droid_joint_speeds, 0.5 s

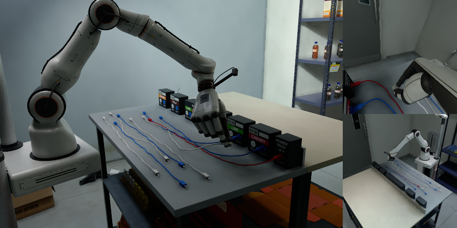R joints 21 31 95 -66 83 134, 547 -367 94, 23 -31 -92, -87 -50 -4, 0, tips 22 52 177, 23 81 179, 9 64 89, -14 61 80, -31 59 73. Torso joints 528. Base. Camera -206 -1062 492, 57 77 -28, 80 -61 -4

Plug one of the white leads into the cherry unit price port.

[-0.02, -0.12, 0.23, -0.07, -0.59, -0.15, 1.00, -0.001, 0.002, -0.001, 0.000, 0.000, 0.000, 0.000, 0.000, 0.000, 0.000, 0.000, 0.000, 0.000, 0.000, 0.000, 0.000, 0.000, 0.000, 0.000]
